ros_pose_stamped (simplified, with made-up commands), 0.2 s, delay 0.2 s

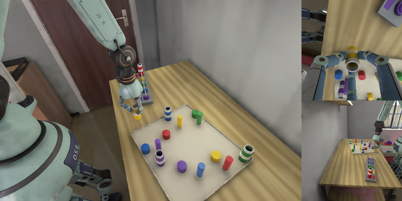R 358 88 99, 0 -1 -100, 98 -17 0, 25, tips 0 -19 147, 18 11 147, -19 11 146. Base. Camera 328 -394 551, 16 74 -66, 95 -30 -11
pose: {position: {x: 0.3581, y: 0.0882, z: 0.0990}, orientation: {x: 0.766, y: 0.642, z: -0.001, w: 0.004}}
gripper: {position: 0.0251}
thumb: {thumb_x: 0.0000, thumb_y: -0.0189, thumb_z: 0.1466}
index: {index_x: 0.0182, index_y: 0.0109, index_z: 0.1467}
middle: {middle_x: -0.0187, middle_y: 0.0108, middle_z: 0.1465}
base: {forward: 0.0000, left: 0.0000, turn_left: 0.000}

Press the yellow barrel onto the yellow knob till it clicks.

pose: {position: {x: 0.3896, y: 0.1811, z: 0.1162}, orientation: {x: 0.767, y: 0.642, z: 0.000, w: 0.002}}
gripper: {position: 0.0103}
thumb: {thumb_x: 0.0000, thumb_y: -0.0092, thumb_z: 0.1425}
index: {index_x: 0.0054, index_y: 0.0027, index_z: 0.1405}
middle: {middle_x: -0.0062, middle_y: 0.0038, middle_z: 0.1404}
base: {forward: 0.0001, left: 0.0001, turn_left: 0.000}
